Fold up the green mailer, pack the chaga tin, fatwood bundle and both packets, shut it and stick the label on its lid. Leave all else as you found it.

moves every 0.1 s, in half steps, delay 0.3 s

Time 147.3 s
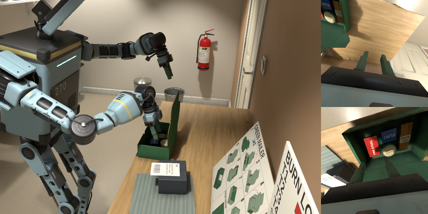C527 R496664500525597494523500597054e425627454 L514624587534594493521500598036e448601645

B519500501
B511499501
hold
hold
hold
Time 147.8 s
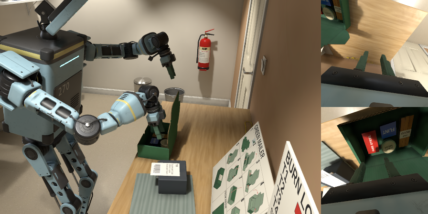C527 R501664499525597494523500597054e430627453 L520624586534594493521500598036e453601644

hold
hold
hold
hold
hold
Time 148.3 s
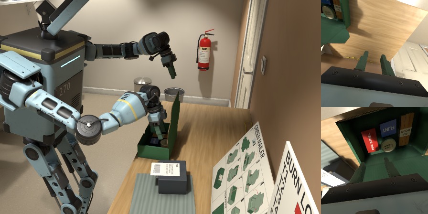C527 R502664499525597494523500597054e431627453 L520624586534594493521500598036e454601644

hold
L503506483487486515500
L501510466472472530500
L502510460466468536500
L503510463466470536500
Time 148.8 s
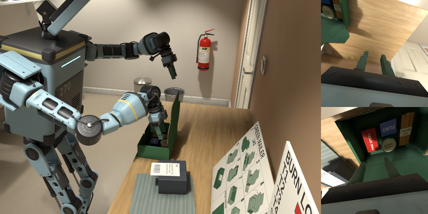C527 R502664498525597494523500597054e431627453 L520624586534594493521500598036e454601644

L503510463466472536500
R498496499502496501482 L504510461463472537500
R489478487509474500500 L504510461462474538500
R479460472516452500500 L504510461464476539500
R474452465519442499500 L505508459466478540500
